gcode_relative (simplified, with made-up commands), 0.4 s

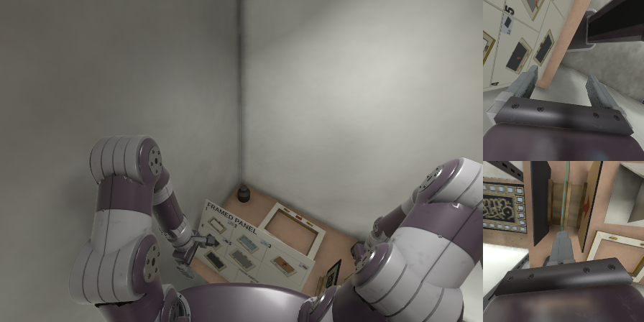R 208 -390 224, -22 1 -98, 25 97 -5, 0. L 247 172 200, -10 -15 -98, -97 24 6, 94. Base. Camera 23 1 908, 73 2 -69, 3 -100 0

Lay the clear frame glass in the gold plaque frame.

T1 G91 G1 X-16.7 Y5.4 Z-7.8 A1.1 B0.8 C-6.8 S27.0
T2 G91 G1 X0.7 Y0.3 Z-0.2
